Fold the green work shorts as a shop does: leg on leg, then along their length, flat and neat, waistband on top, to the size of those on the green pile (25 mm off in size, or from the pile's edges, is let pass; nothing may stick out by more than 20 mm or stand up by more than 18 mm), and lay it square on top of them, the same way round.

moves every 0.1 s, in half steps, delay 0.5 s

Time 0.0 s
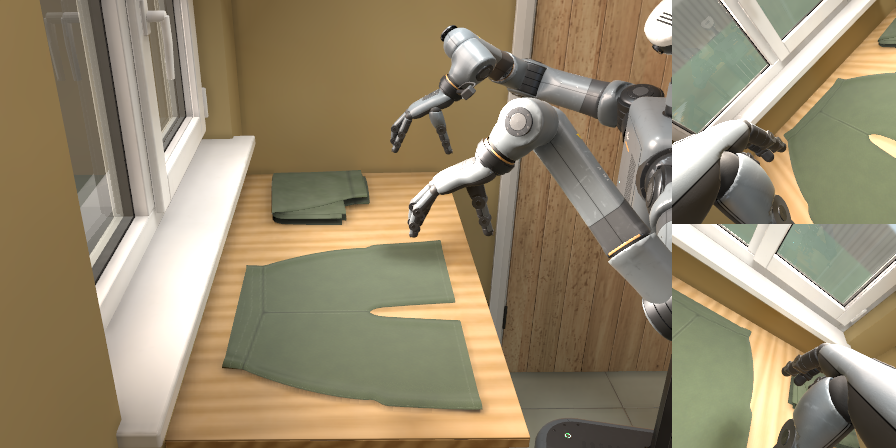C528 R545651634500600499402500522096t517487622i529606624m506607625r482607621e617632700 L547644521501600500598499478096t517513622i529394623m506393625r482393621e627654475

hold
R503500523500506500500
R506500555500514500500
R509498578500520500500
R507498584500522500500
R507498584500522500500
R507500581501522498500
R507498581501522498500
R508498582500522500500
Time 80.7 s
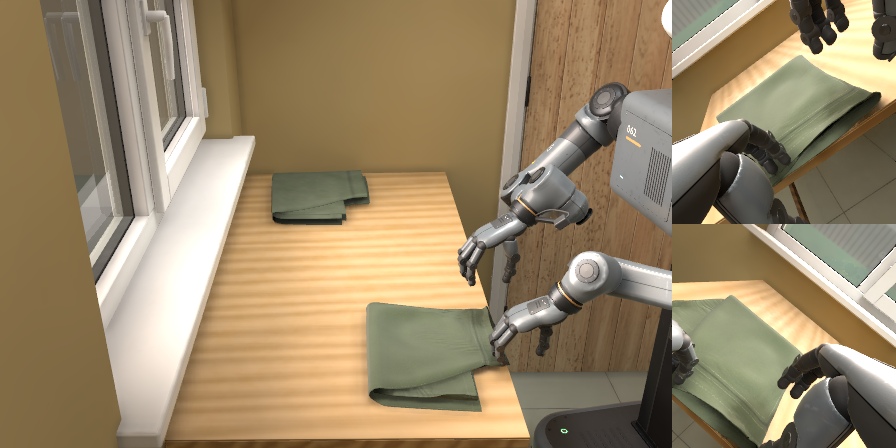C528 R576698571493599492401492486060t517508624i527585625m506585624r484585621e612693660 L587720537499600507600501500060t517492624i527416625m506415625r484415621e689664486

L498468499
L497464498499500502500m500500499r500499500
L495462497501500503500e498472492
L490464494500502504500m500499500e498472492
L485466491500502504500m500499500
L481468489500504504500
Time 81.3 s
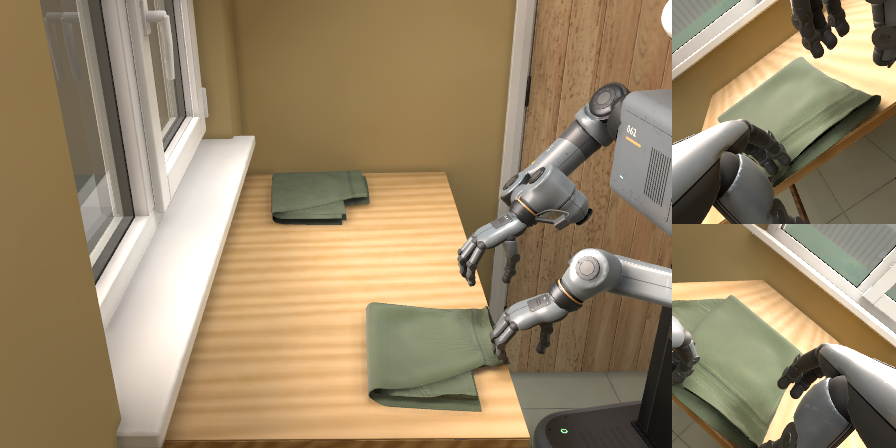C528 R576698571493599492401492486060t517508624i527585625m506585624r484585621e612693660 L587717537499600507600501500059t517492624i527416624m506416625r484415621e689662485

L480472490500504504500
L480476490500504504500
L488486493501502503500
hold
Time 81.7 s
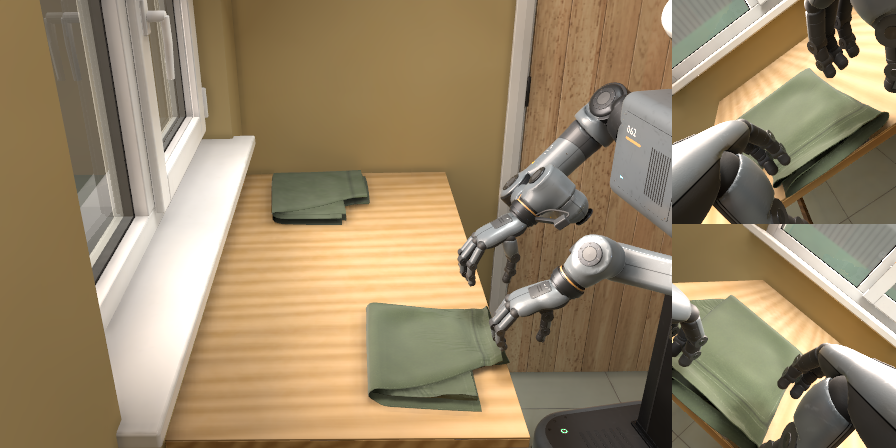C528 R576698571493599492401492486060t517508624i527585625m506585624r484585621e612693660 L585709536496600507600504499060t517492624i527416624m506416624r484415621e688657483

hold
L500500500
R497502501t500503500i500498500m500498500r500497500 L497500501t500497500i500502500m500502500r500503500
R492508498m500499500 L487504502500502500500t500495500i500503500m500501500
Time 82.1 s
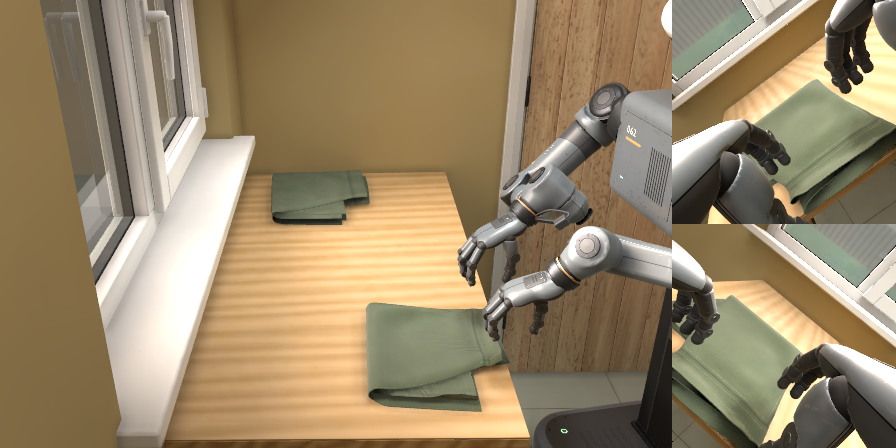C528 R576698571493599492401492486060t517508624i527585625m506585624r484585621e612693660 L581703533493600507600507497060t517492624i527416624m506415624r484415621e687654483

R486514492502498501500t500511500i500494500m500497500 L477510503500504500500t500498500i500502500m500502500r500502500
R483520490t500502500i500499500m500499500e492494502 L470514503499506502500t500495500i500503500
R483522490500498500500t500499500 L470514503501506503500t500501500i500500501
R482524491500498500500 L470516503501506503500i500499500
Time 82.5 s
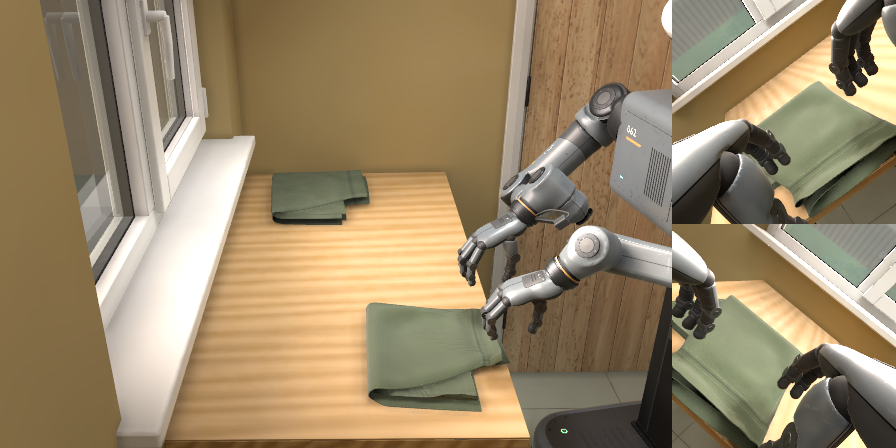C528 R576698571493599492401492486059t517509624i527585625m506585624r484585621e612693660 L580703533493600507600507497059t517491624i527416624m506415624r484415621e686654483

R485524491 L473516502
R486524492502498501500 L476518502499504502500t500501500
R487524494 L480520502500504500500
R489526495500498500500 L486520501500504500500
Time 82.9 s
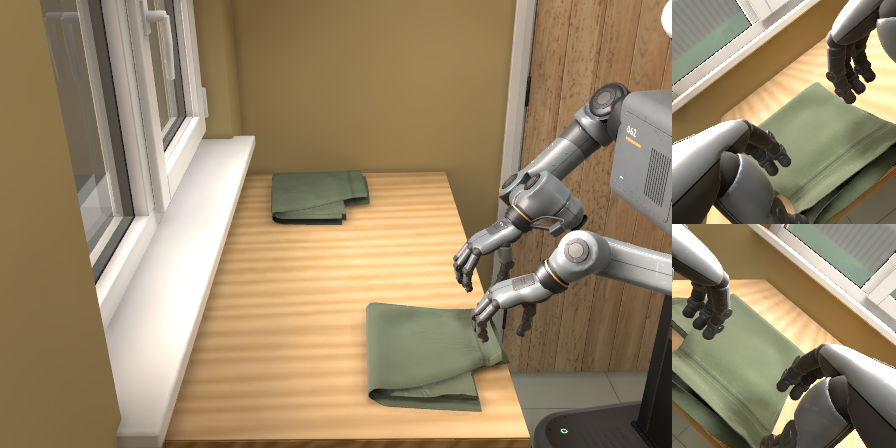C528 R572702569492599493402491485052t517514624i527582625m506583624r484583621e611692660 L575706534493599508599508493053t517487624i527419625m506417624r484417621e682659484

R494526499 L490520501
R496524500 L495520501499502502500
R498524499 L497522501502502501500
R498524499 L498522499502502501500
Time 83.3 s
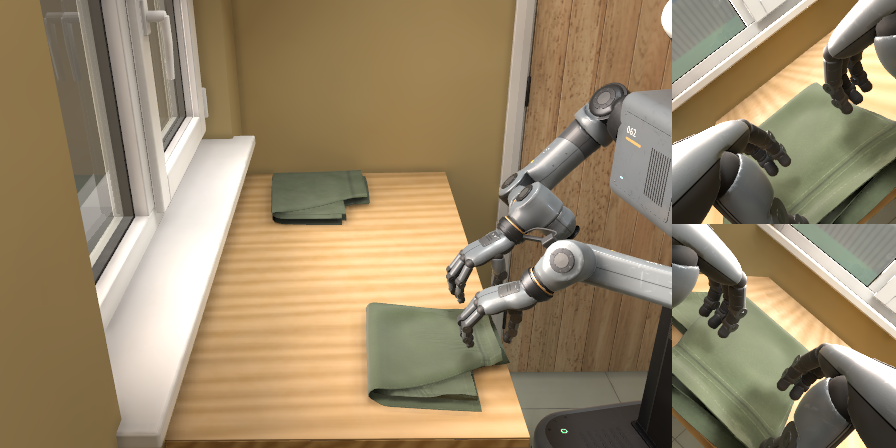C528 R569708567492599494402491483054t517512624i527583625m506583624r484583621e611692660 L569710534493599508599508490055t517489624i527417624m506417624r484417621e677663485

R498524499 L498522499500502500500
R497522501 L498520499
R499518502 L499516502
L499510502
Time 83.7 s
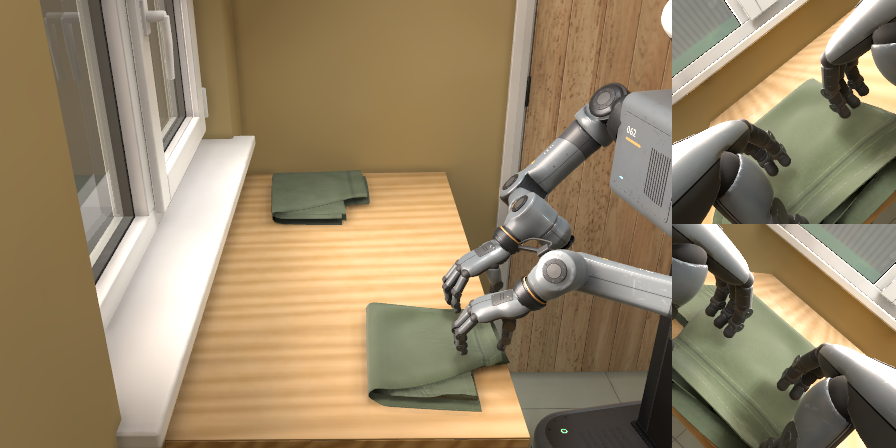C528 R568713567492599493402491483055t517512624i527583625m506583624r484583621e612693661 L568715534492599508599509488055t517489624i527417624m506417624r484417621e676666486

R500504500 L500504500
hold
R500502500t500499500
hold
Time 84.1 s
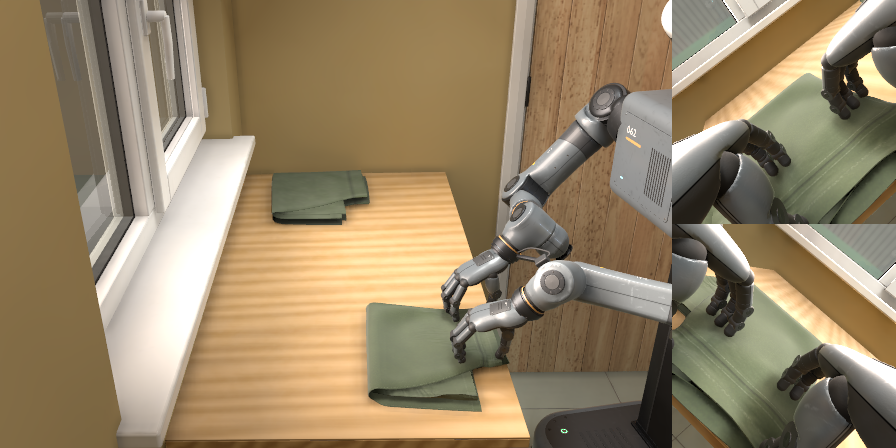C528 R567718566492599493402491483055t517511624i527583625m506583624r484583621e613694661 L567719534492599508599509487055t517489624i527417624m506417624r484417621e676668487

R500502500501500498500
R500504500500500496500 L500504500499500495500
R500504500501500494500i500499500 L500504500500500493500
R504504500 L504502500
R509504501m500499501e499498502 L510502499m500500501
R513504501e500498504 L512504500
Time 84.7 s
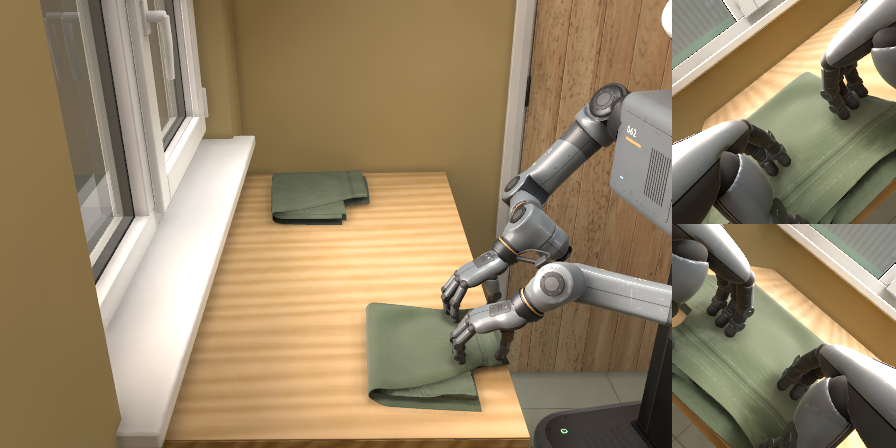C528 R568718566493600493402492483055t517511624i527583625m506583624r484583621e613694661 L567719534492599508599509487055t517489624i527417624m506417624r484417621e676669487

R513502501 L513502501
R512504500 L513502501i500501501m500502500r500501500
R513504498 L512504500m500503500
R514504499i500498500 L512504500i500501500
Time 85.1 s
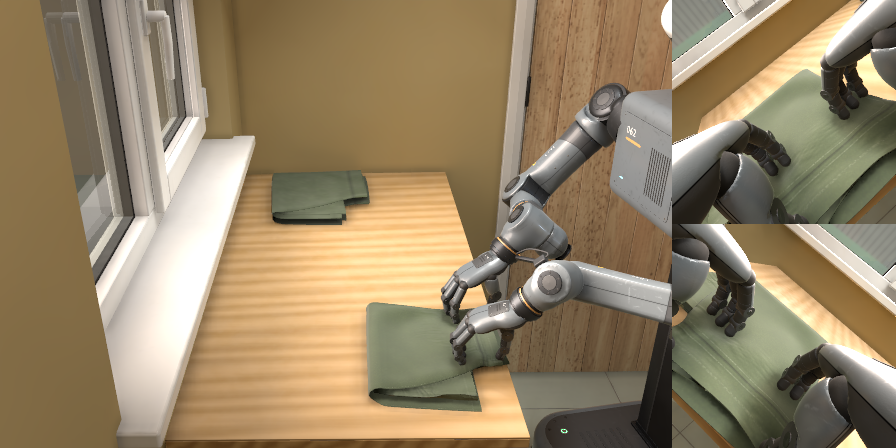C528 R568718566495600494402494483056t517511624i527583625m506583624r484583621e613694661 L568720534495600508599506487056t517489624i527417624m506416625r484417621e675668487

R512504500 L512504500m500504499
R507504500m500498499
L504504500m500504499
Ri500497500
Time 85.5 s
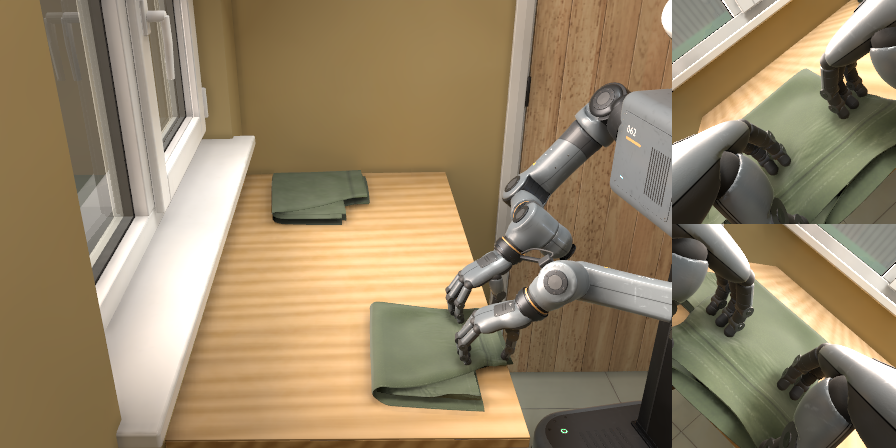C528 R571718566495600494402494483056t517511624i527583625m506583625r484583621e613694661 L571720534495600508599506487056t517489624i527417625m506415625r484417621e678667487

hold
Lt500501500
R503504499 L503502499
R507504500 L507504500
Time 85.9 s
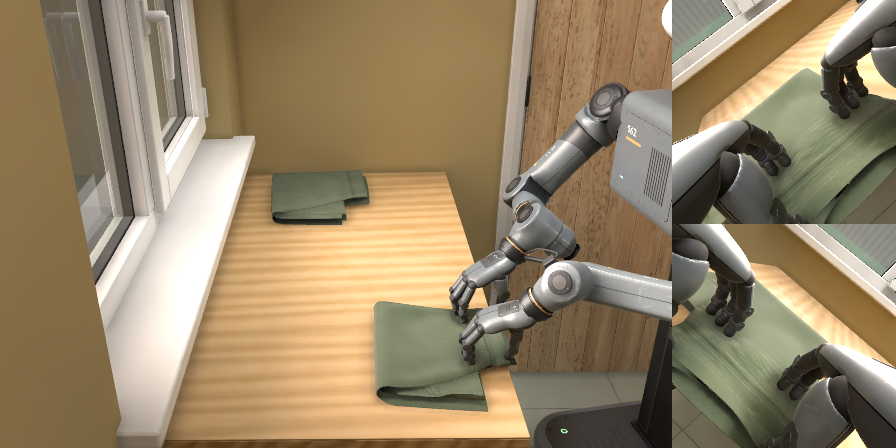C528 R572718567495600494402494483055t517511624i527583625m506582624r484583621e614695661 L572720534495600508599506487055t517489624i527418625m506418624r484417621e679666486

R512504500 L512504500
R514504499i500498499m500499500 L512504500
R514504499m500500501 L512504500m500501501
R512504500m500501500 L512504500
R512502500 L512504500
R513502498i500499501 L513504501499500497500t500499500
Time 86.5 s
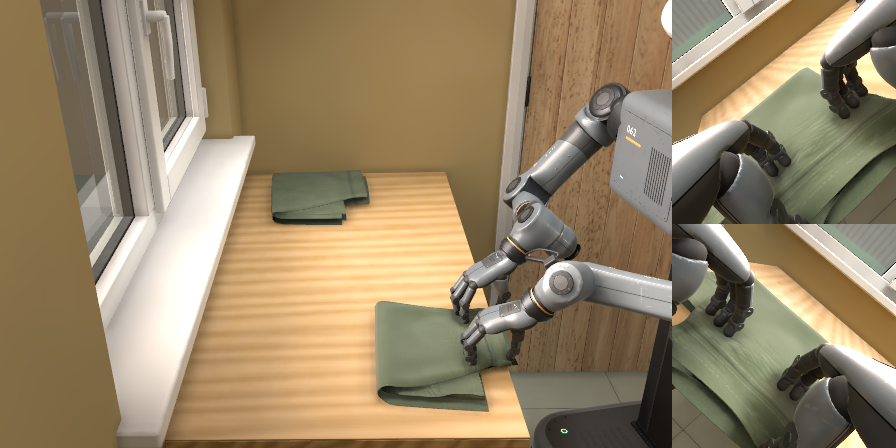C528 R573718567495600494402494483055t517511624i527582625m506582624r484583621e614695661 L573720534495600508599506487055t517489624i527418625m506418624r484417621e680666486

R513504498500500500500m500499500 L512504500500500500500
R509506501499500506500 L508506498502500508500
R504508500496500514500 L507508500502500515500
R504508500497500517500m500498500 L504510500501500517500
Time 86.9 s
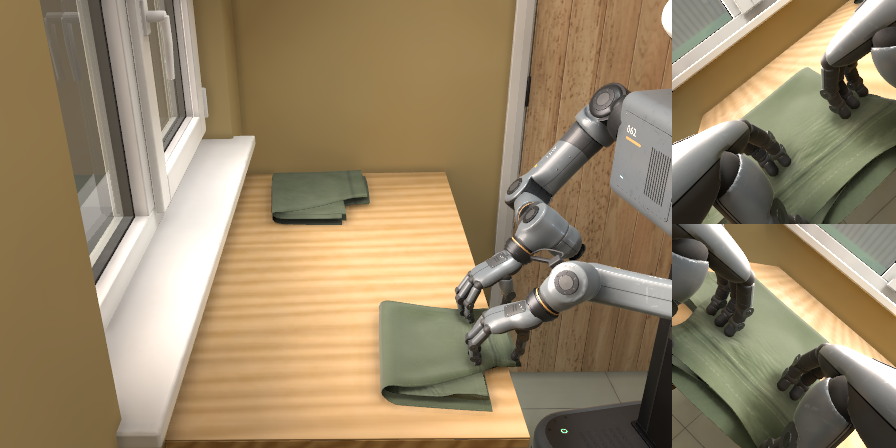C528 R576718567495600494402494483055t517511624i527582624m506583624r484583621e615696662 L575720534495600508599506487056t517489624i527418625m506417625r484417621e682665486

R504508500498500518500 L504508500503500518500m500502499
R503510499497500517500 L503508499503500518500e531518510
R502510501497498517500 L503508499502500515500
R502508501498498515500 L502508501502500515500m500501500
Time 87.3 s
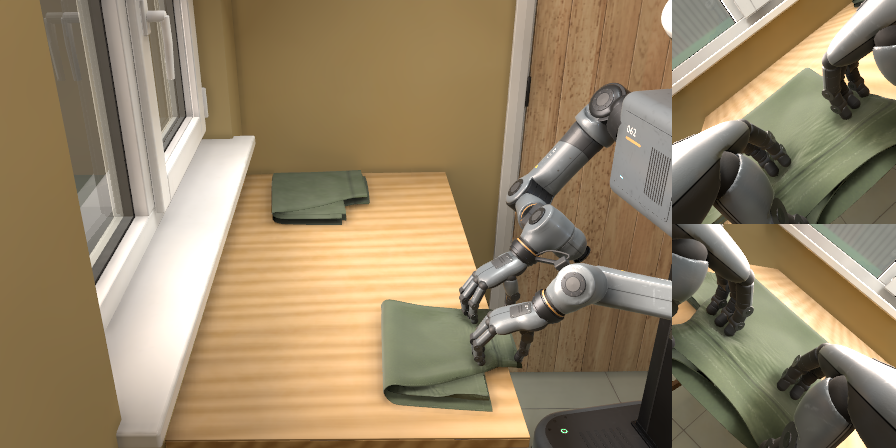C528 R577719566489599492402488483055t517511624i527582625m506583624r484583621e616697663 L577720534489599508598512487055t517489624i527418625m506418625r484417621e686666486

R500508500497500512500 L502508501502500513500
Lt500501500
hold
Ri500500499 Lm500501500
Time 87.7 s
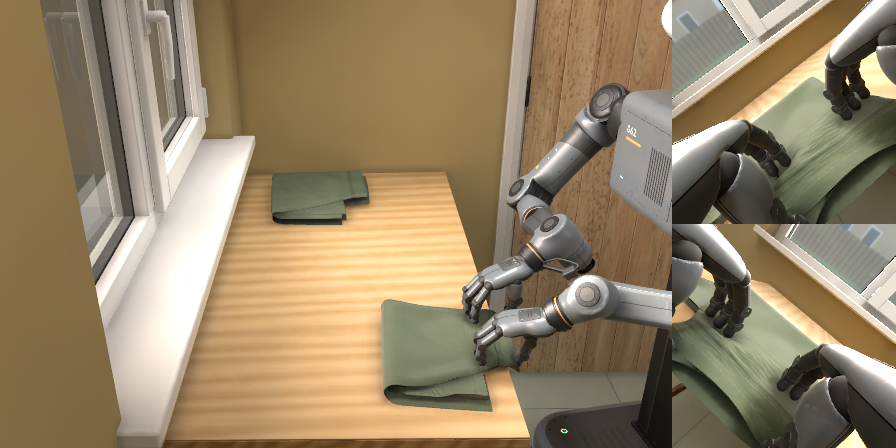C528 R577720567476597490405475483055t517511624i527582625m506583624r484583621e617697665 L577721534476597510596525487054t517489624i527418625m506418624r484417621e693670488

Lm500501500
Ri500501500 Lm500500501
Rm500500501 Lm500499500
L500502500
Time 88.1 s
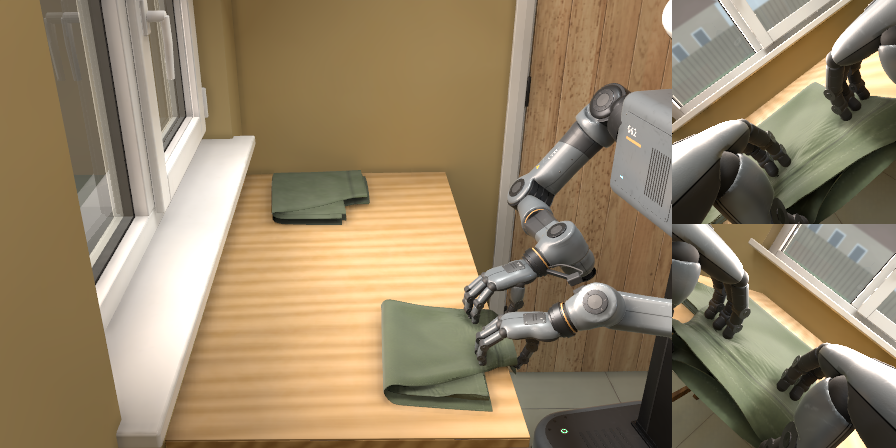C528 R577721567470595489406469483055t517511624i527581625m506582624r484583621e617698666 L577722534470595511594531487055t517489624i527418625m506418624r484417621e696674490

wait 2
L503494499501500498500
L504488500500500496500
L506486501500498493500m500501500
L508484502500498493500
R500502500m500500499 L511488502499498495500
L515492502499496495500
